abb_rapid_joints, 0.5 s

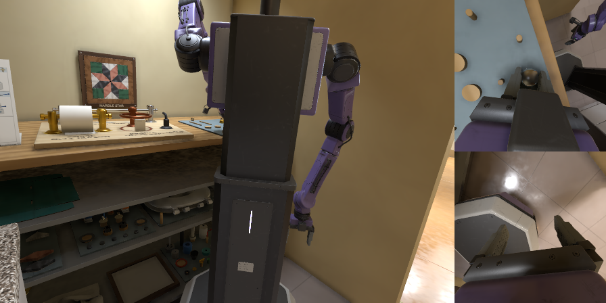R joints 38 22 40 62 -147 -25 118, 199 -242 420, 0 0 -100, 0 -100 0, 94. L joints 137 13 13 125 50 -12 -118, 415 116 877, 11 -43 -90, -97 -26 0, 37. Torso joints 762. Base. Camera -774 35 1082, 96 7 -27, 10 -99 7
T_ROB_R: MoveAbsJ [38.2,22.3,39.6,62.0,-147.1,-25.0,117.6], vmax, fine, tool0;
T_ROB_R: g_MoveTo 94.0;
T_ROB_L: MoveAbsJ [137.0,12.9,12.7,124.8,49.6,-11.6,-118.4], vmax, fine, tool0;
T_ROB_L: g_MoveTo 36.6;
Set_torso [761.7];
Set_base [0.0,0.0,0.0];

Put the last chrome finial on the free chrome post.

T_ROB_R: MoveAbsJ [38.4,22.4,39.6,62.3,-147.0,-25.1,117.6], vmax, fine, tool0;
T_ROB_L: MoveAbsJ [147.0,7.3,10.2,127.4,53.4,-20.5,-111.9], vmax, fine, tool0;
T_ROB_L: g_MoveTo 0.0;
